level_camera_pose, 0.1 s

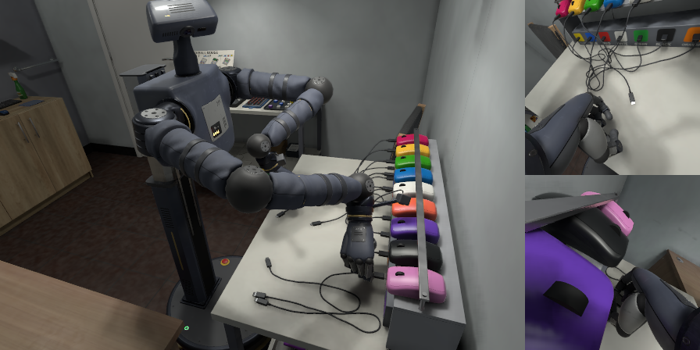R 211 637 545, 18 98 -11, -38 -4 -92, 0, tips 17 37 106, 19 51 108, 7 45 63, -10 43 56, -22 42 51. L 36 614 829, -9 95 -30, -88 -22 -42, 10, tips 17 -30 107, 18 -65 108, 6 -44 74, -10 -40 66, -21 -39 59. Base. Camera 672, -4 51 86, 100 8 0
R553659386518598489462496408000t500500500i500500500m500500500r500500500l500500500 L509653457491595470412478458010t500500500i500500500m500500500r500500500l500500500 B500500500

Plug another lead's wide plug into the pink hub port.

Rt503516491i504485489 L509654457491595470412478458010t500501500l500500499
